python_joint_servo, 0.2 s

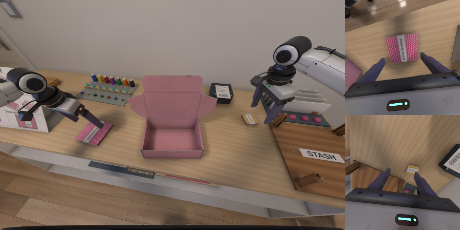R joints 76 53 -70 89 70 -104 114, 512 -378 142, 3 -21 -98, 99 14 0, 86. L joints 66 68 -70 96 79 -77 11, 502 389 85, 20 -6 -98, 28 96 0, 128. Torso joints 373. Base. Head 0 49. Camera 148 0 540, 66 0 -75, 0 -100 0
right.servo_j([1.328, 0.917, -1.228, 1.550, 1.229, -1.807, 1.992])
right.gripper.move(0.086)
left.servo_j([1.156, 1.187, -1.230, 1.677, 1.381, -1.336, 0.187])
left.gripper.move(0.128)
torso.move(0.373)
base.move(0.000, 0.000, 0.000)
head.move(0.001, 0.851)

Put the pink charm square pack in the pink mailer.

right.servo_j([1.368, 0.815, -1.241, 1.256, 1.181, -1.765, 1.885])
left.servo_j([1.155, 1.190, -1.229, 1.676, 1.382, -1.334, 0.177])
head.move(-0.001, 0.850)
